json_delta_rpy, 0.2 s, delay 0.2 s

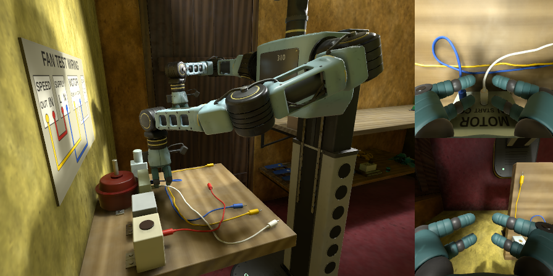R 360 -334 175, -7 0 -100, 0 100 0, 22, tips 19 -19 109, 19 19 109, -19 19 109, -19 -19 109. L 503 -35 32, -2 1 -100, 3 100 1, 22, tips 19 19 109, 19 -19 109, -19 -21 110, -19 19 109. Base. Camera 576 640 376, -31 -91 -27, -94 33 -2

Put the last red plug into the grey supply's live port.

{"right": {"position": {"x": -0.2, "y": 0.4, "z": 0.2}}, "left": {"position": {"x": -25.3, "y": 7.0, "z": 4.6}, "rotation": {"roll": 0.2, "pitch": 0.4, "yaw": -16.1}}}
